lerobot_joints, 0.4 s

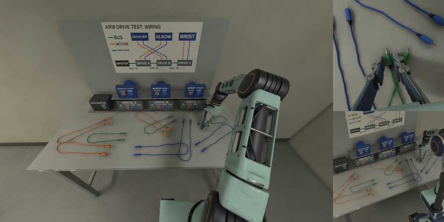R joints 25 54 16 75 -3 66 -141, 561 -101 28, -19 23 -96, 78 63 0, 22. Torso joints 322. Base. Camera 3 139 664, 74 3 -67, 4 -100 0
{"j1.pos": 25.4, "j2.pos": 54.3, "j3.pos": 16.3, "j4.pos": 74.9, "j5.pos": -3.5, "j6.pos": 65.9, "j7.pos": -141.2, "grip.pos": 16, "t1.pos": 321.5, "forward.pos": 0.0, "left.pos": 0.0, "turn_left.pos": 0.0}

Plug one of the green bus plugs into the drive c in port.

{"j1.pos": 25.3, "j2.pos": 55.2, "j3.pos": 16.3, "j4.pos": 74.6, "j5.pos": -3.7, "j6.pos": 65.3, "j7.pos": -141.2, "grip.pos": 16, "t1.pos": 321.5, "forward.pos": 0.0, "left.pos": 0.0, "turn_left.pos": 0.0}
